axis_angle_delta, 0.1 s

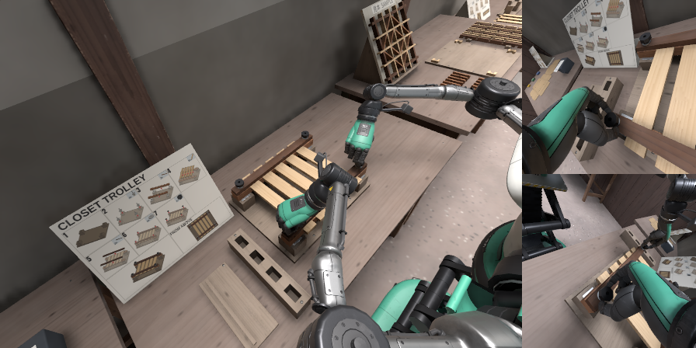R 527 -107 133, 0 0 -100, -34 94 0, 18, tips 15 24 124, 15 69 125, 7 44 74, -10 40 66, -21 39 60. L 530 232 133, 0 -2 -100, -65 -76 1, 17, tips 15 -25 125, 15 -70 126, 7 -44 74, -10 -40 66, -22 -39 60. Base. Camera 277 510 758, 54 -41 -73, -69 -72 -10

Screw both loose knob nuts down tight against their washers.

right position: -0.1 0.0 0.1; rotation: 0.00 0.00 1.00 14.5; gripper: 1.5; thumb: -0.1 0.4 0.0; index: 0.0 0.1 0.0; middle: 0.0 0.0 0.0; ring: 0.0 0.0 -0.1; little: 0.0 0.0 0.0
left position: -0.1 0.0 0.1; rotation: 0.07 0.02 1.00 14.5; gripper: 1.3; thumb: 0.0 -0.5 0.0; index: 0.1 0.0 0.0; middle: 0.0 0.0 0.0; little: 0.0 0.0 0.0
base: 0.0 0.0 0.0
